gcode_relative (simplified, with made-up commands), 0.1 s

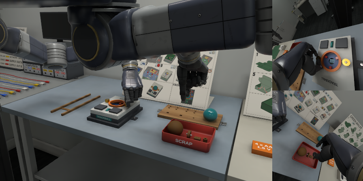R 370 -294 154, 0 0 -100, 100 0 0, 12, tips 15 28 124, 15 66 126, 6 44 74, -10 40 66, -21 39 59. L 426 -55 48, 1 0 -100, 82 58 1, 5, tips 19 -32 106, 18 -61 108, 7 -45 63, -10 -43 56, -22 -41 51. Base. Camera -270 -466 382, 83 45 -32, 48 -88 0

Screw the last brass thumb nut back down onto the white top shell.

T1 G91 G1 X0.0 Y0.0 Z0.0 A0.0 B0.0 C0.0 S12.2
T2 G91 G1 X0.0 Y0.0 Z0.0 A0.0 B-0.2 C-12.0 S0.0
